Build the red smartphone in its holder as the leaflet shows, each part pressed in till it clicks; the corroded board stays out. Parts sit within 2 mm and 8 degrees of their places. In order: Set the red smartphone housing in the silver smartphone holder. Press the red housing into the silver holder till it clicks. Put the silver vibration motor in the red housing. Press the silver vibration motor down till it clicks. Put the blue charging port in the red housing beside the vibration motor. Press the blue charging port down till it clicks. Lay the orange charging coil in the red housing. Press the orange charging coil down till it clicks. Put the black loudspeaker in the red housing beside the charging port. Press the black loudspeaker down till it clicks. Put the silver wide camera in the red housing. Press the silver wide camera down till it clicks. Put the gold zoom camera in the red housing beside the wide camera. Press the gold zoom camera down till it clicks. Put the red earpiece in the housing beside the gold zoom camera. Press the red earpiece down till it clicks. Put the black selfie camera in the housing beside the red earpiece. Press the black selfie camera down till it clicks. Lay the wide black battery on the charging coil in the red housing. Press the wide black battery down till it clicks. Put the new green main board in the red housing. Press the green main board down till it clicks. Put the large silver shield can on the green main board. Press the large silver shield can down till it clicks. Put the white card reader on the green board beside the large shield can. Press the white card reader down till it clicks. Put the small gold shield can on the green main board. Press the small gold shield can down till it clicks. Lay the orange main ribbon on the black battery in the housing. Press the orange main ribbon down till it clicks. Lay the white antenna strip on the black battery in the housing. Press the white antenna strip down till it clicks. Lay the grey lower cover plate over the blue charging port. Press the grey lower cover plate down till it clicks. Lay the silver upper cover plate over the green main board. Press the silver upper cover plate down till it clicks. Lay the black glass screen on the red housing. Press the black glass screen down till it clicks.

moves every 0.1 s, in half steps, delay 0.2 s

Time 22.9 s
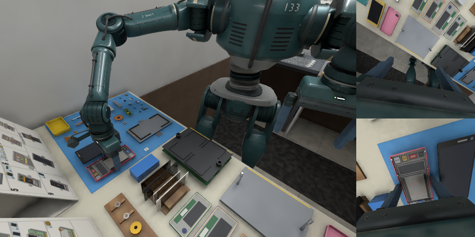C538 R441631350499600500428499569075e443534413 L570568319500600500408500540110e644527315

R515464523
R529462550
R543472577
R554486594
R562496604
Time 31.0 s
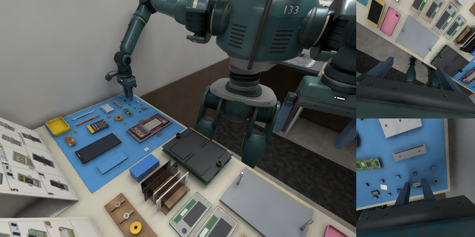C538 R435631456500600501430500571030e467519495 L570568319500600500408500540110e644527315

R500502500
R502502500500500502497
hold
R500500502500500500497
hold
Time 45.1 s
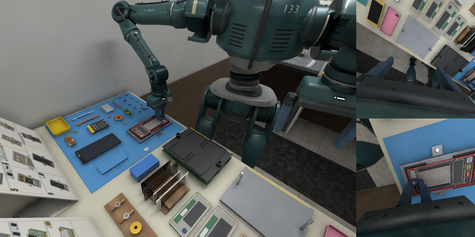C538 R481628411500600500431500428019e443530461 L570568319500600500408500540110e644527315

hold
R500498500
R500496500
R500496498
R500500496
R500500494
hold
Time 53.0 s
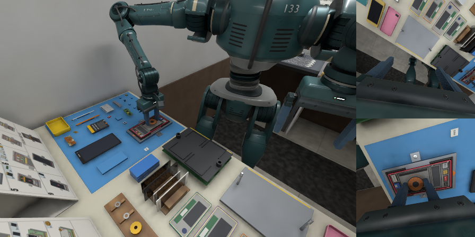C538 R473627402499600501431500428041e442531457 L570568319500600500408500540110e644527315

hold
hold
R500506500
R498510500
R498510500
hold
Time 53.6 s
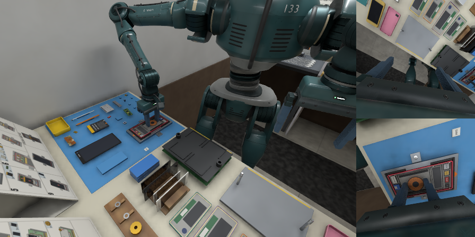C538 R473628402500600501431500428041e442531456 L570568319500600500408500540110e644527315

R500502500
R500500500500500500506
hold
hold
hold
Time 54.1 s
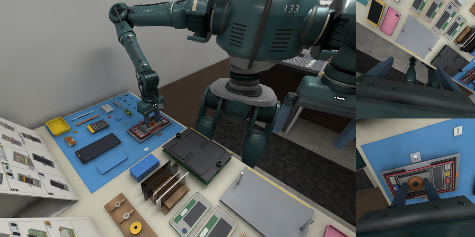C538 R473629402500600501431500428047e442532455 L570568319500600500408500540110e644527315

hold
hold
R500496500
R500494500
hold
R500498500
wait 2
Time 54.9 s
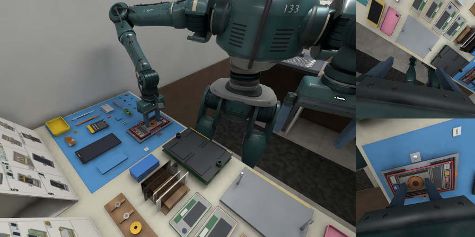C538 R473628402500600501431500428047e442531456 L570568319500600500408500540110e644527315

R500500500500500500469
hold
hold
hold
hold
hold
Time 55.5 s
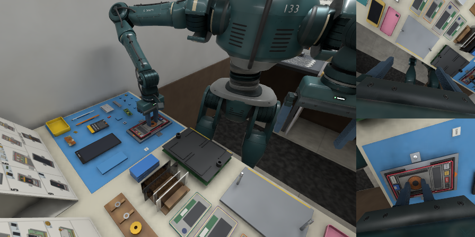C538 R473628402500600501431500428023e442531456 L570568319500600500408500540110e644527315

hold
R500502500
R500504500
R500506500
R500506500
R500512500
R500520500
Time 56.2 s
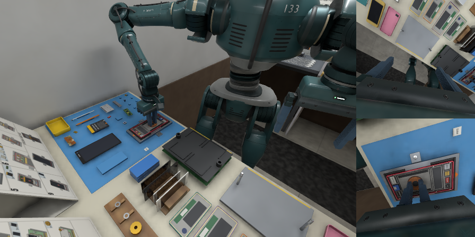C538 R473629402500600501431500428016e442531456 L570568319500600500408500540110e644527315

R500526502
R500528502
R500528500
hold
hold
R500504500
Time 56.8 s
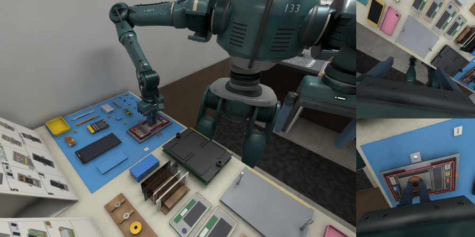C538 R473629402499600500431500428016e442532455 L571568320499600500408500540110e644527315

R500482500
R500472500500504500500
R500472506498512500515
R491478519498536500500
R482482537500560500500
R475488555500570500500
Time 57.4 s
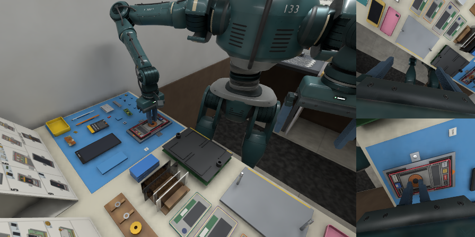C538 R473625402500600500428500431016e443530458 L570568319500600500408500540110e644527315

R470494566500572500500
R468498570500572500500e537470574
R466500572500572500500e544472569
R466504572500572500500e546476565
R468510570500572500500e543478555
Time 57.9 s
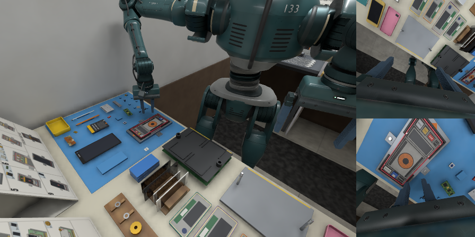C538 R466622417500600500401500486031e450523476 L570568319500600500408500540110e644527315

R472516558500572500500e532492534
R479520543502568500500e517498519
R486520525500556500500e507502508
R495516512500536500500e502504504
R498510504500518500500
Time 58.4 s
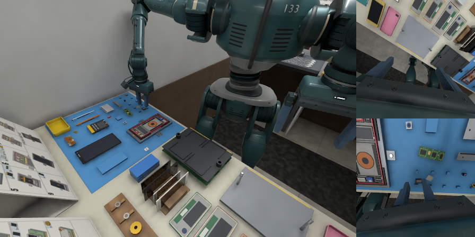C538 R458625433500600501414500552031e460519488 L570568319500600500408500540110e644527315

hold
hold
hold
R500514500
R500528500
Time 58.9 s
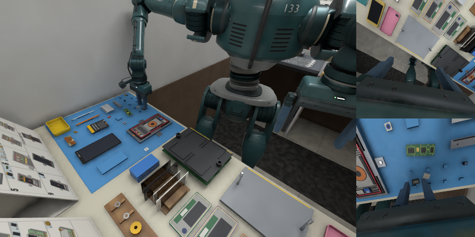C538 R457627435500600500425500566031e460519488 L570568319500600500408500540110e644527315

R500524500502502500500e478500475
R500514500
R500508500500500500500
hold
hold
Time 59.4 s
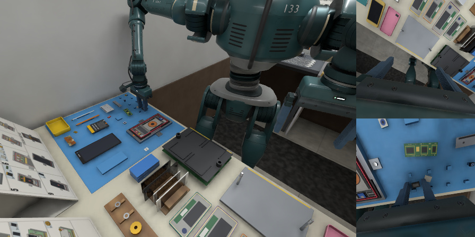C538 R457632435500600501425499566031e456520484 L570568319500600500408500540110e644527315

R500502500500500500497
hold
R502502498498500500497
hold
R502502498500500498497
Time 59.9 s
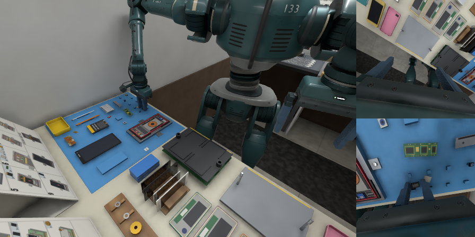C538 R457632435499600501425499566026e456520484 L570568319500600500408500540110e644527315

hold
R502502498500500500497
hold
R500502498498498498497
R500502500
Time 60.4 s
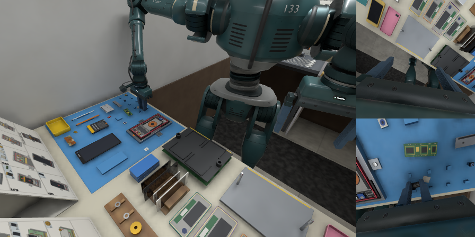C538 R457632435499600501425498566021e456520484 L570568319500600500408500540110e644527315

R500502500500500500500
hold
hold
R502482500
R508462493
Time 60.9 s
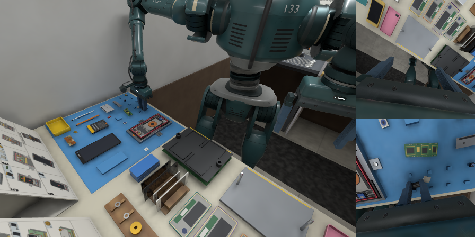C538 R457632435499600501425499566020e456520484 L570568319500600500408500540110e644527315

R536452464500504500500
R564456434
R577478417500504500500
R577504417
R556522441500504498500
